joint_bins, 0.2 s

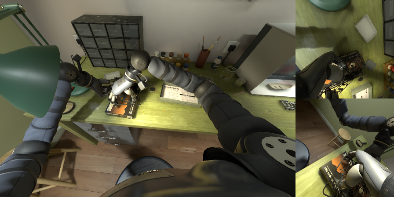R joints 65 25 -58 108 83 -81 -16, 438 13 73, 1 -3 -100, -1 100 -3, 75, tips 15 2 124, 24 91 125, 6 91 125, -11 41 66, -21 39 60. L joints 47 26 -33 105 66 -93 138, 549 40 84, 10 -93 -34, -22 -36 91, 0, tips 23 -45 121, 21 -52 123, 6 -50 123, -10 -43 56, -22 -42 51. Torso joints 512. Camera 123 -20 467, 60 -17 -78, -27 -96 0

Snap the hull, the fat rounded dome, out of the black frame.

121 133 135 129 136 136 115 195 128 128 128 128 128 128 128 128 128 129 128 128 128 128 128 128 128 128 128 128 128 128 0 128 128 128 128 128 128 128 128 128 128 128 128 128 128 128 128
